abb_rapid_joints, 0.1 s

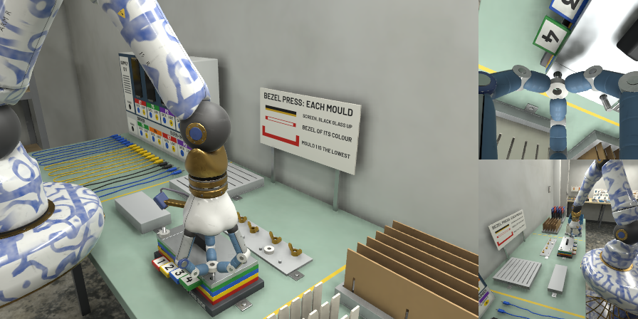R joints 40 29 -5 121 6 31 -55, 336 -272 79, 0 1 -100, 100 8 0, 17, tips 0 -17 132, 14 8 132, -14 8 132. Torso joints 573. Base. Camera 96 -732 473, 51 78 -35, 83 -55 -2
MoveAbsJ [40.4,28.9,-5.3,120.7,6.0,31.1,-55.0], vmax, fine, tool0;
g_MoveTo 17.3;
Set_thumb [0.0,-17.4,131.7];
Set_index [14.2,8.0,131.9];
Set_middle [-14.2,8.1,131.7];
Set_torso [573.4];
Set_base [0.0,0.0,0.0];

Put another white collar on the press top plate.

MoveAbsJ [40.6,30.0,-5.1,120.8,6.2,30.0,-55.2], vmax, fine, tool0;
g_MoveTo 2.6;
Set_thumb [0.0,-14.9,130.4];
Set_index [11.3,6.3,129.9];
Set_middle [-11.6,6.8,129.7];
Set_base [-0.1,0.0,0.0];
